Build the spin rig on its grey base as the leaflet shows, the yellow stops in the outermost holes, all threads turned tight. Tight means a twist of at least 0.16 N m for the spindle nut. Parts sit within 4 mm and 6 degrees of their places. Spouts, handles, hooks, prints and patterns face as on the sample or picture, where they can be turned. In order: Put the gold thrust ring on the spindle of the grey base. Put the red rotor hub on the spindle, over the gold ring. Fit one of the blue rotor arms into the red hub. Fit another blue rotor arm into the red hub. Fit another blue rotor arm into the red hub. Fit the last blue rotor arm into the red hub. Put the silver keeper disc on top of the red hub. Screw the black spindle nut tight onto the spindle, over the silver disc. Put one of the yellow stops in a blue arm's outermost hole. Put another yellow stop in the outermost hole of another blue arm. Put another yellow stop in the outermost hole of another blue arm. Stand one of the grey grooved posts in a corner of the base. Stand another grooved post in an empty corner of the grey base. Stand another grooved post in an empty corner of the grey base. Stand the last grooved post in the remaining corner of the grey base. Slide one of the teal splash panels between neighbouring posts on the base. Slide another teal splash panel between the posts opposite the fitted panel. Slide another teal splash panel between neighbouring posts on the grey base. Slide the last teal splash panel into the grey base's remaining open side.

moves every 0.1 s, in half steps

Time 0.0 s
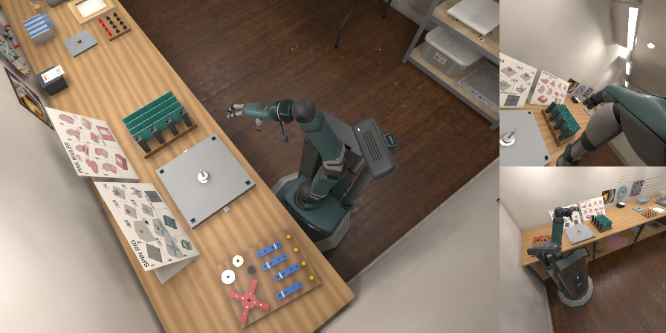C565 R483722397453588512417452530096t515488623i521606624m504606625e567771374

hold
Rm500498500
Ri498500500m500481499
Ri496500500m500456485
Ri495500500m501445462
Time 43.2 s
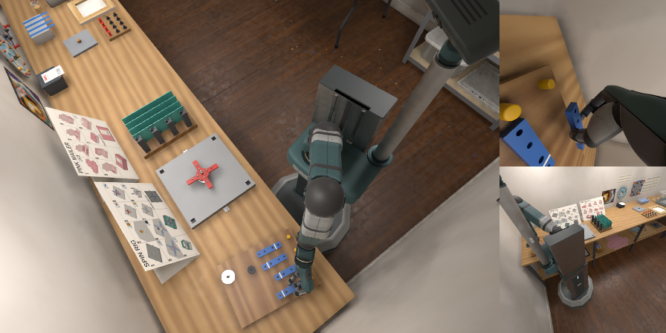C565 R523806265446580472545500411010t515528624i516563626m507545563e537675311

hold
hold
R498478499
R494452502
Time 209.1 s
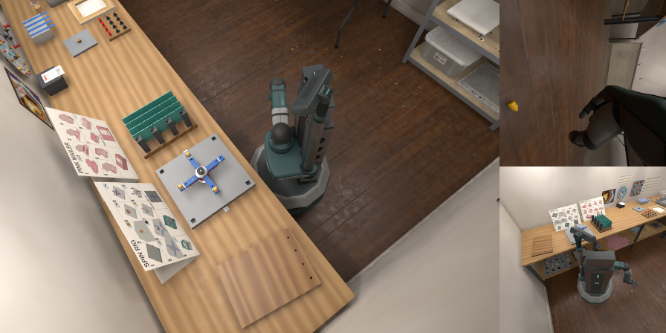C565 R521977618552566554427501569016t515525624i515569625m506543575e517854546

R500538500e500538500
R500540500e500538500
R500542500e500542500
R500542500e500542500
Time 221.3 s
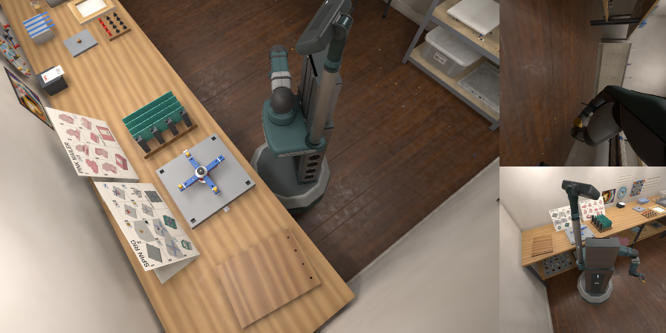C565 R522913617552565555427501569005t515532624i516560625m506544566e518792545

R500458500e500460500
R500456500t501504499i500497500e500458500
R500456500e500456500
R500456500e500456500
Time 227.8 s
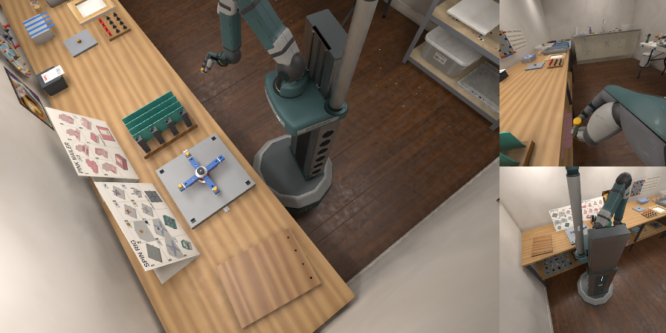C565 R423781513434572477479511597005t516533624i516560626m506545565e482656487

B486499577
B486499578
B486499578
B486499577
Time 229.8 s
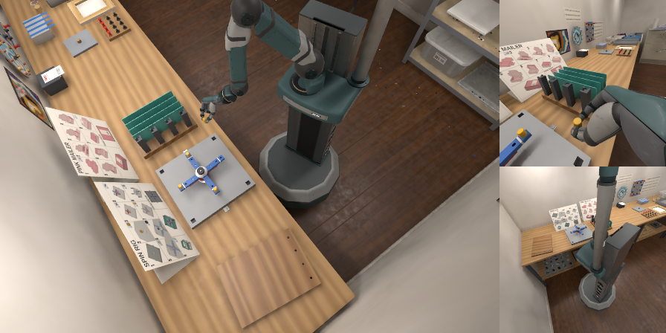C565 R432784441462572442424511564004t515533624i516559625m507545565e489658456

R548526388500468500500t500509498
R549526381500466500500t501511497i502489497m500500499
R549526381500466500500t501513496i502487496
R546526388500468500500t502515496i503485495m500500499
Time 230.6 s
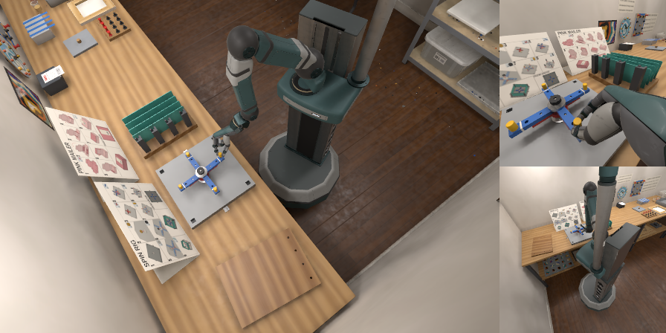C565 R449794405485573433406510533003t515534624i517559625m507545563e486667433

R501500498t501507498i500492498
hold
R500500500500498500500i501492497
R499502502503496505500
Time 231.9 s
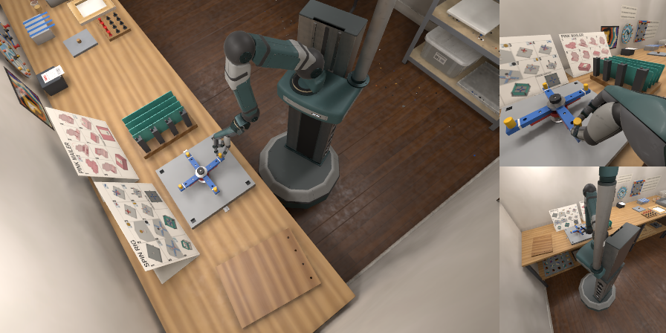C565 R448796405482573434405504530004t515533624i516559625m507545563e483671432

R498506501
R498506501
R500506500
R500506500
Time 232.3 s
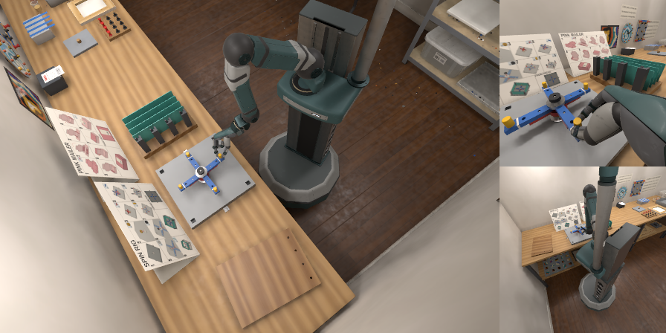C565 R448798405482573434405504530004t515533624i516559625m507545563e482672432

hold
hold
hold
R501504502
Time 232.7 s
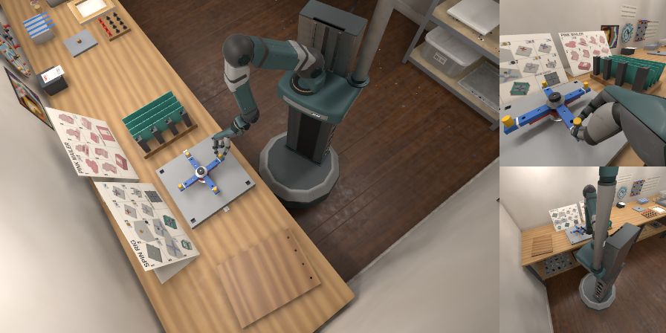C565 R448798405482573434405504530004t515533624i516559625m507545563e482673432

R500508500
R501508498
R503506497500498500500
R505504495t501510497i501490497
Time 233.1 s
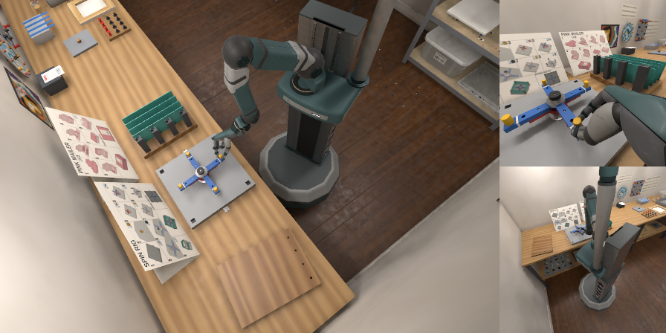C565 R448799405483573434405504530004t515533624i516559625m507545563e481674431

R505504495500498500500t502512496i502488496
R503502495t502514495i502486495
Rt502515495i503484494
Rt501516494i503482493
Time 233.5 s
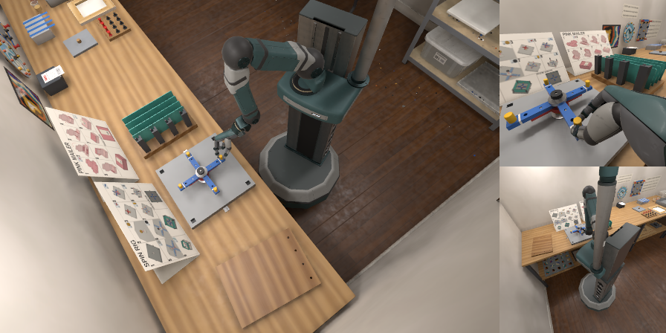C565 R449799404483573434404504529003t516534624i516559625m507545563e481674430

Rt501517494i503481493
R500502500t501519493i503480492
R502506499i504479492
R502510499t502520493
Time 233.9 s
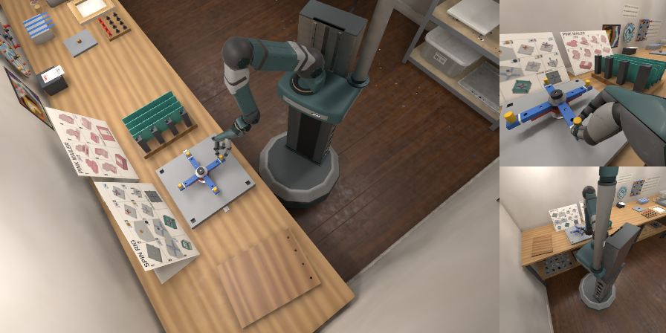C565 R449800404483573434404504529003t516534624i516559625m507545563e481675430

R502512499i504479491
R501512498
R499510498
hold
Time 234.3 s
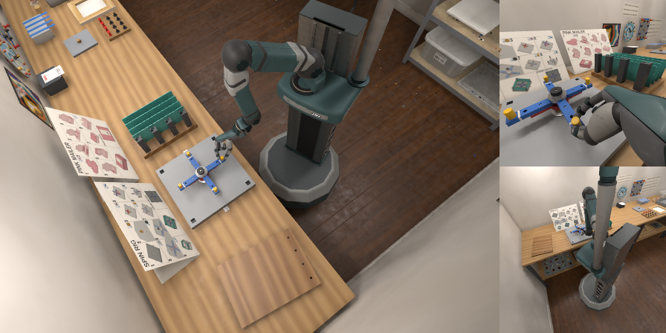C565 R450802404483573434404504529002t516534624i525557625m507545563e480676430

Rt503521492i494481491
hold
Rt506521492
R502500501i503481492
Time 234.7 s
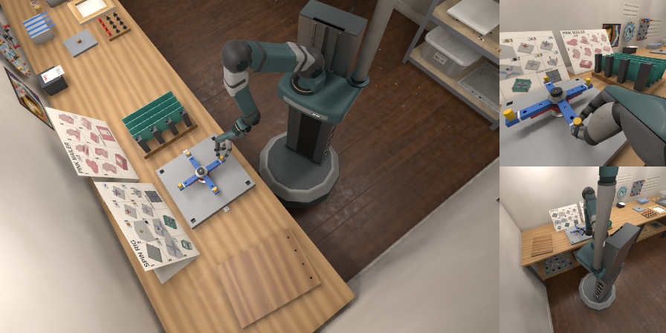C565 R449801404483573433404504529003t515534624i516558625m507545563e480677430

R505496503t504516495i502486495
R503496503t501506498i500495498
Rt499499500i499501500
R502496501t499496500i500502500
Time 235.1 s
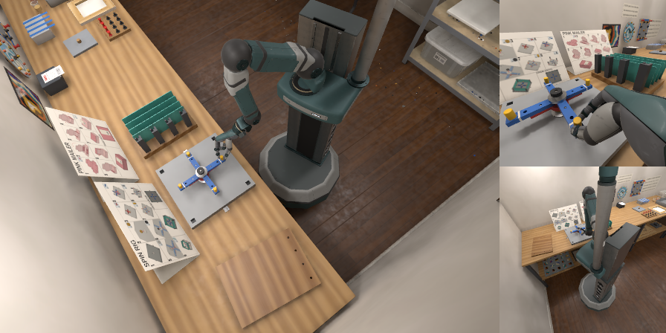C565 R450801404483573434404504529004t516533624i516560625m507545563e480676430

R502494501t499495500i500504500
R500488500t499492500i499508500m500499505
R500480500t500494500m500499504
R500472500m500499508
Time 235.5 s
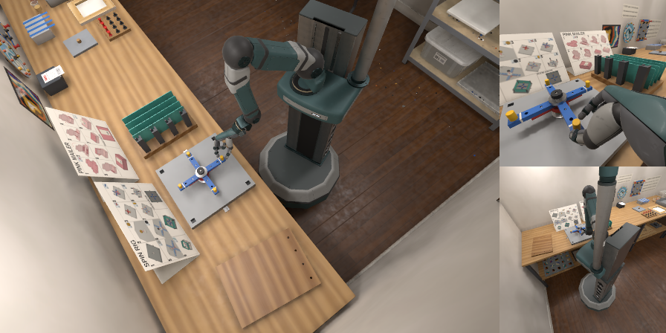C565 R450798404483573434404504529015t515526624i515568625m507544566e482673431

R500464500i500501500
R500464500m500501504
R500470500m500500502
R499482498m500500502
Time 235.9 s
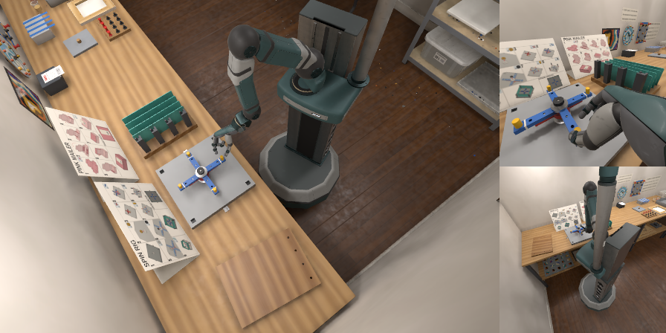C565 R450791404483573434404504529017t515525624i515569626m507544572e487666433

hold
Rm500500502
hold
R500500500502498499500t500504501i500495500
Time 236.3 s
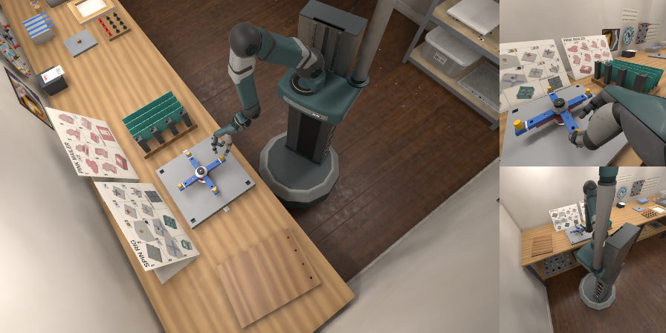C565 R450790404483573434404504529016t515525624i515569626m507543574e488665434

R500500500509494502500
R498498499515488502500t500504500i500494500
R497494495528478503500t500506500i500494500
R498492492536468505500i500494500
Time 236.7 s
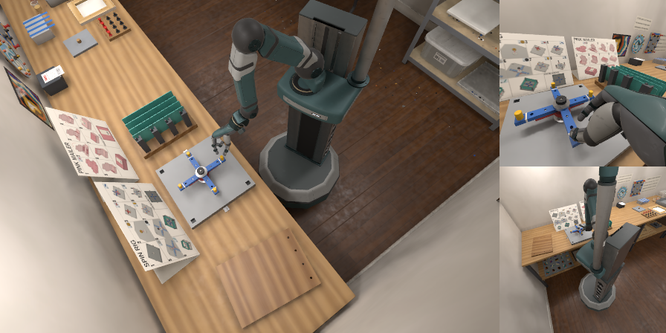C565 R450790404488580442402500520008t515529625i515562626m507543574e490662435

R497492490543460507500t500505500i501494500
R497492490547454506500t500505500i501494500
R497492490547452506500t500505500i501494500
R497492490545452504500t500505500i501494500
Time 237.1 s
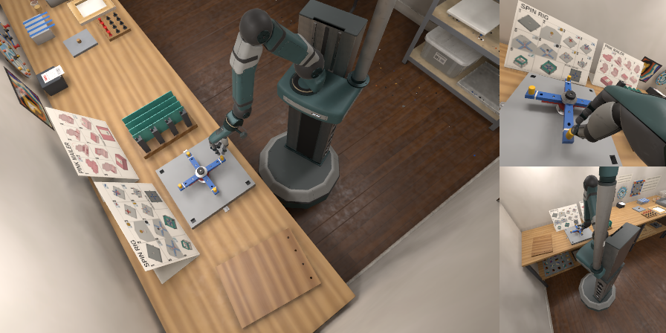C565 R450789403499596474402493481000t515536625i516554626m507543574e497656437

R497494490542452503500t500506499
R499494490536456505500t500506499i500497499
R500496492526466503500t500504499i500495499m500500499
R501498496517478502500t500505499i500495499m500500497
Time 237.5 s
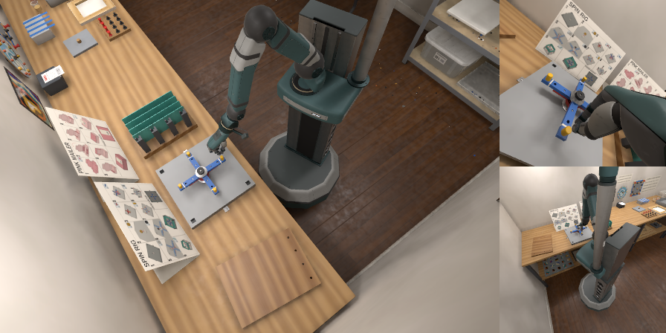C565 R449788403500600498412499453000t515539625i517551625m507543574e500654437

R501500498508488500500
Rm500500497
R500500500500500500500t500504499i500498499m500500497
Rt500503499i500499500m500500499
Ri500501500m500500502
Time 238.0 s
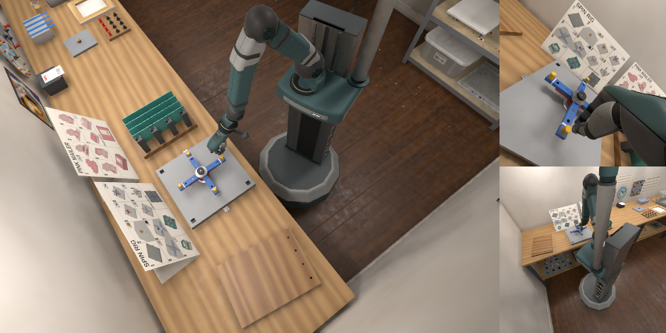C565 R449788403500600500414500450000t515539625i517550625m507543570e501654437

R498508501
R498520501t500504499i500499500m500500502
R496528499t500503499i500501500
R496530499t500504499i500499500m500500501
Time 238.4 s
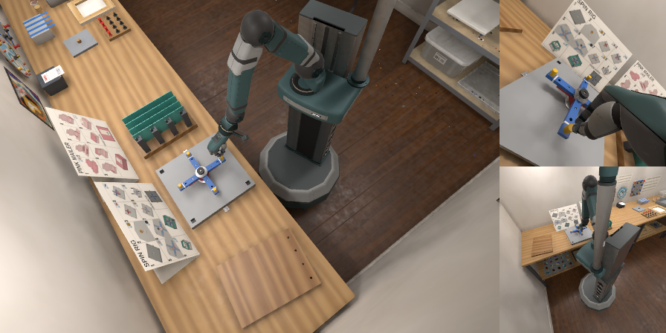C565 R449792402500600500413500450000t515539625i517551626m507543572e498656435

R498526501t500506498i501496498m500500499
R501520502m500500497
R500514500
R500516500t501508498i502490497
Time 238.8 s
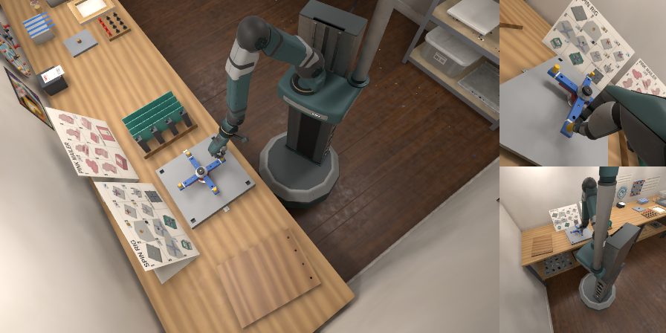C565 R449796402500600500413500450000t515540624i517551625m507543570e494659433

R500514500
Rt501509497i501490496
Rt501511497i501489496
Rt501512496i501488495m500500499
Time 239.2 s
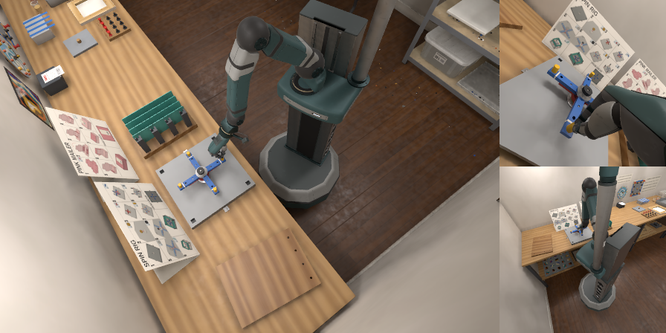C565 R448796402499600500413499450000t514539625i517550625m507543570e494660433

Rt502514496m500501498
Rt502514495i502487494
Rt502515495i503486494
R500504500t502512496i502489496
R500490500t501501498i500501499m500499503
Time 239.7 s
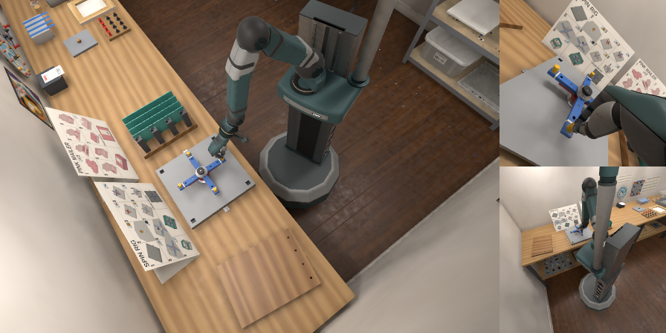C565 R449796402500600500413500450000t514540625i517550625m507544568e494660433

R500476500t501490499i498516501m499499505
R502462501t501487500i498517501m499500506
R501460502i499514499
R500464500
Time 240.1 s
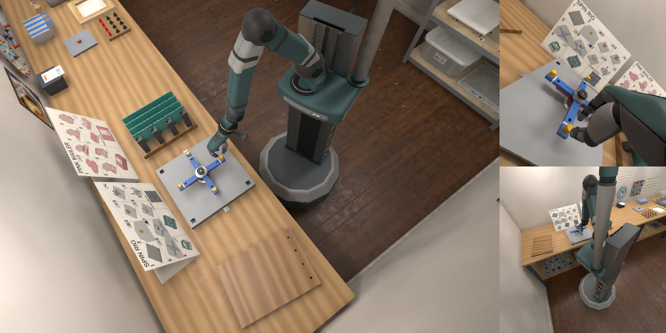C565 R449789403500600500413500450010t515529624i515564626m506544574e499655436

R499476498
R500490500
hold
hold
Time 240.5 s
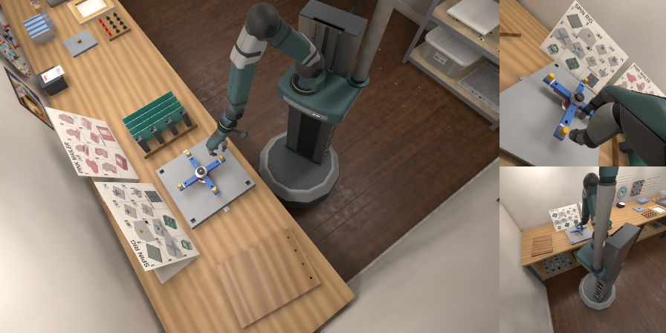C565 R449786403500600500413500450013t515527625i516566625m506544575e502653438

hold
B504500504
B515500515
B529501530
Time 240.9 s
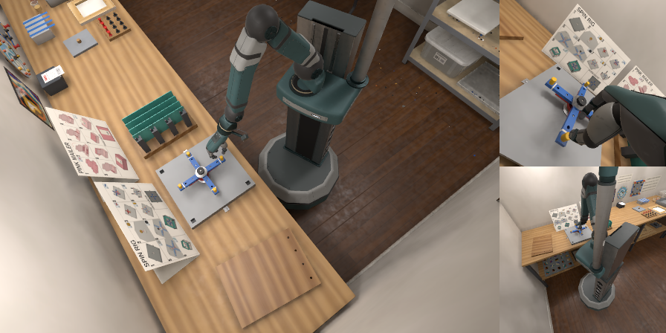C565 R449786397500600500415500447013t515527625i516566625m506544575e501653435

R498502494 B543502543
R498502494 B553502552
B558503556
B559503560
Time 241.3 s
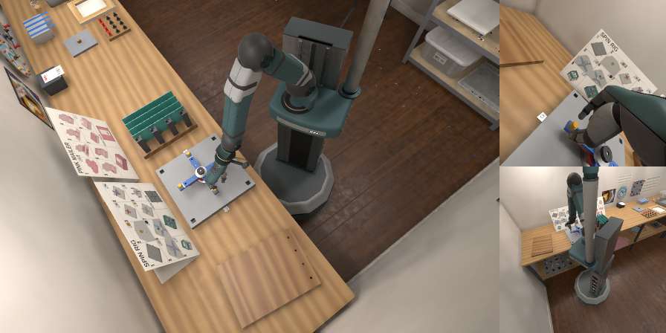C565 R451786360500600500425500434013t515527625i516566625m506544575e497653409

B557503557
B551502550
B541502541
B529501529
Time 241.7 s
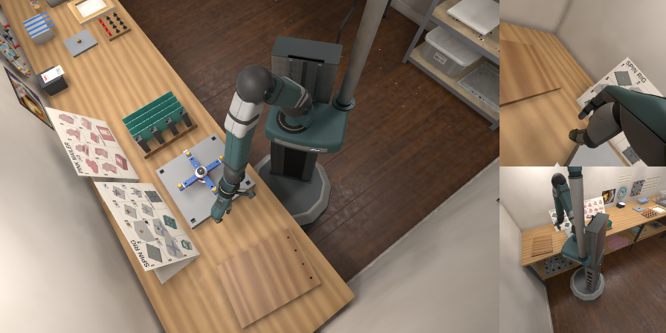C565 R458787328500600500435500424013t515527625i516566625m506544575e497653381

B514501514
R499498504
hold
hold
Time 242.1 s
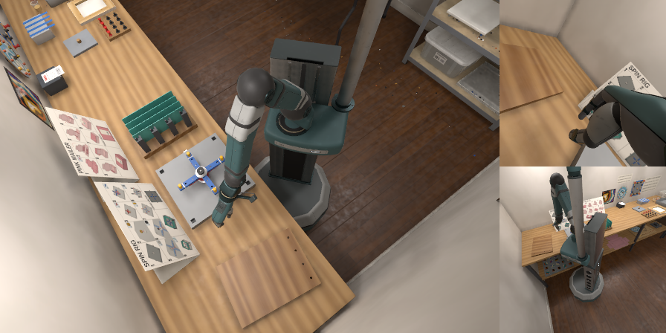C565 R459786327500600500436500423013t515527625i516566625m506544575e497653377

hold
hold
hold
hold
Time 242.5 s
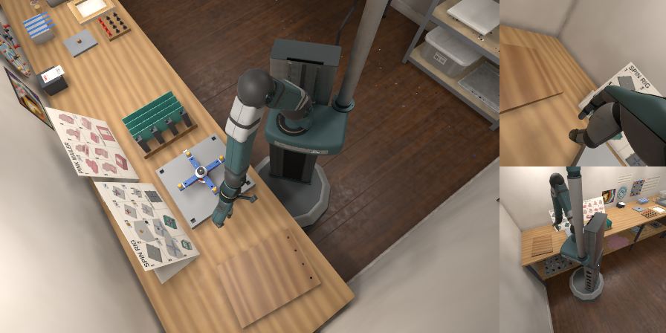C565 R459786326500600500436500423013t515527625i516566625m506544575e497653377

hold
R495500512506498500500t500492500i500509501
R487498528513494501500t500488500i500512501
R478498547519490501500
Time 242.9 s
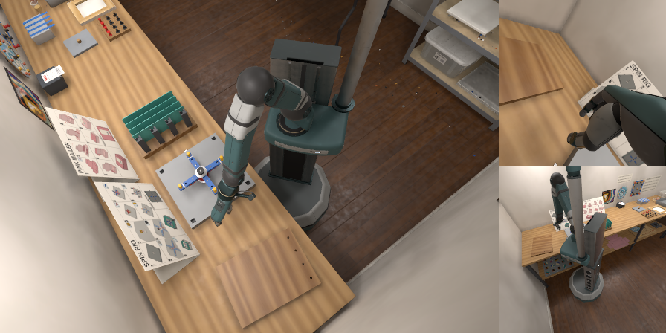C565 R457786330499600506438504422027t515518625i516576626m506544575e497652379

R470498566527486501500
R461496585532484497500
R453496602538480494500
R449498609537478490500
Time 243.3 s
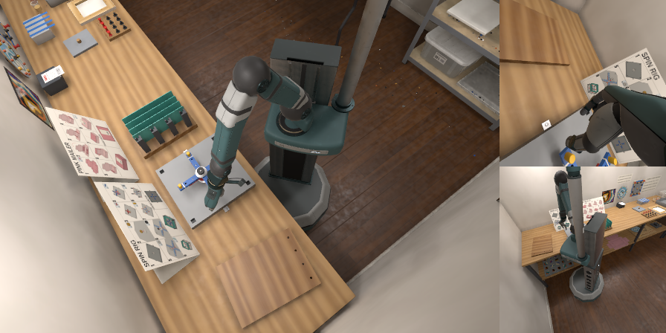C565 R449786350499595531449526418031t515515625i516578626m506544575e494650386

R447496612536478486500
R448496614533476483500
R446498616528476480500
R446498616525476477500
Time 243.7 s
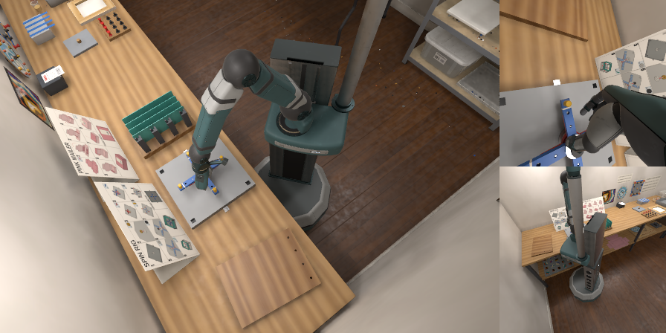C565 R438785374504586551469550419031t515515625i516578626m506544575e487651393

R446498616520476474500
R446498616515476471500
R448496615511476470500
R448496615504476470500
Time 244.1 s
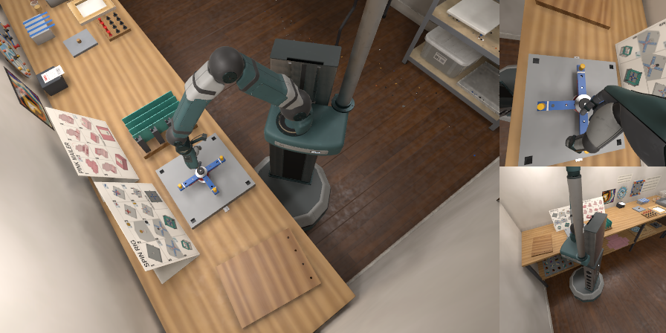C565 R427783400511579561496562421031t515515625i516578626m506544575e476656402

R450496613500476469500
R449496611496474468500
R451496609489474468500
R451496609485474469500
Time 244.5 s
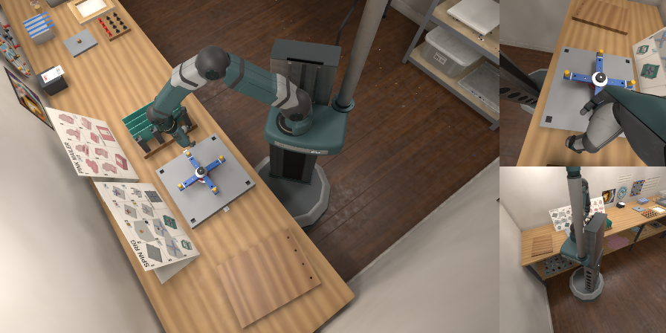C565 R416782425518578560525555420031t515515625i516578626m506544575e464667414

R451496609481476470500
R450496607478476473500
R449496603474476474500
R454498591473478478500
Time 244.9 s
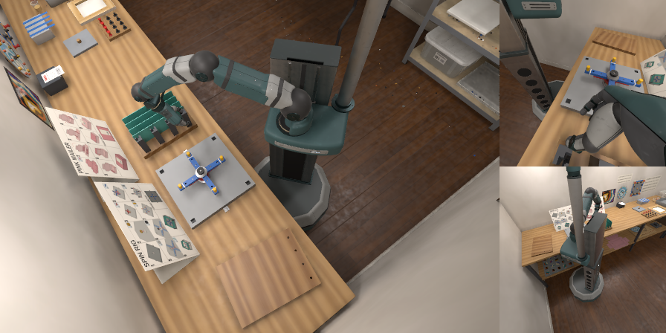C565 R405781449525584548549532419031t515515625i516578626m506544575e453685428

R462500574477482483500
R476508548483488490500
R485518523490494494500
R493514504
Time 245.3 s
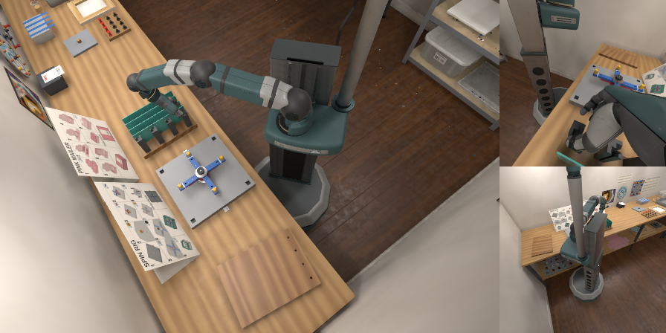C565 R401784459528587541557519420031t515515625i516578626m506544575e448703437

hold
R499500496500500500500
hold
hold
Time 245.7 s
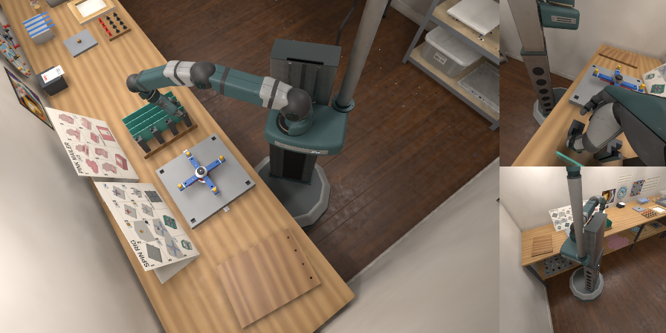C565 R401784459528587541557519420031t515515625i516578626m506544575e448704436

R498516501
R498530501
R498536501
R498534501
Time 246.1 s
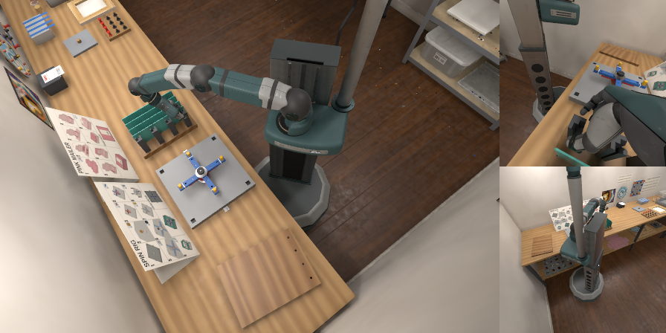C565 R400790459528587541557519420031t515515625i516578626m506544575e447708437

R502528499
R502520499t500507500i500494500
R500512500
Rt500506500i500493500
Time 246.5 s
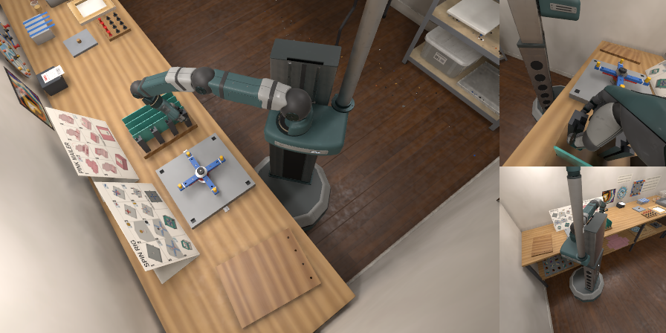C565 R401794459528587541557519420023t515521625i516573626m506544574e447711437

Rt500505500i500493500
Rt500504500i500493500
Rt500505500i500493500
Rt500505500i500493500
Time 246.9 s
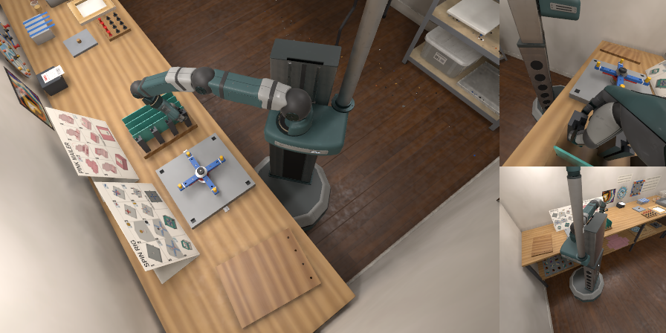C565 R401794459528587541557519420016t515525625i516567626m506544574e447711437

Rt500501500i500496499
Rt500506498i500492497m500500499
R500498500t501511497i501488496m501500497
R500486500t501515496i502486496
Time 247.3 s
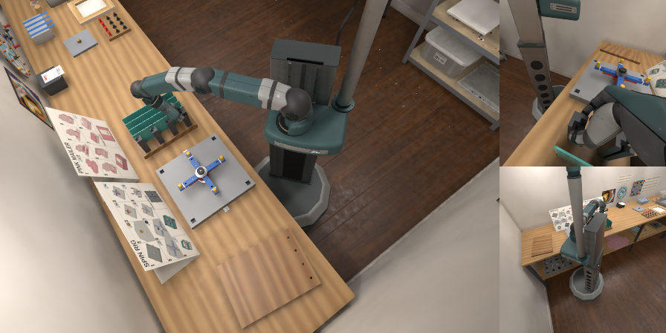C565 R401794459528587541557519420014t515525624i515564625m506544573e447711437

R500468500i502487496m500500497
R500442500m500500497
R500418500m500500497
R499396498m500500497
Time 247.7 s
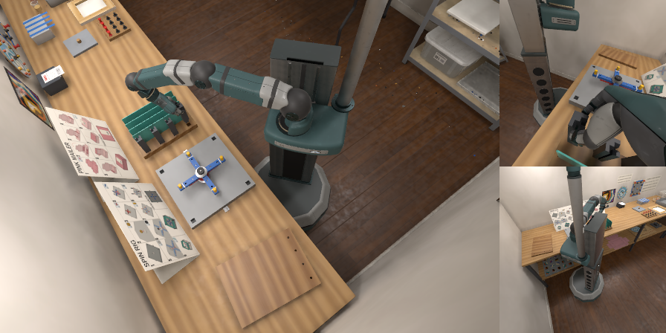C565 R400782459528587541557519420013t515526624i515564625m507544569e448703437

R501390498
R502408499m500500497
R500436500
R500468500m500500497
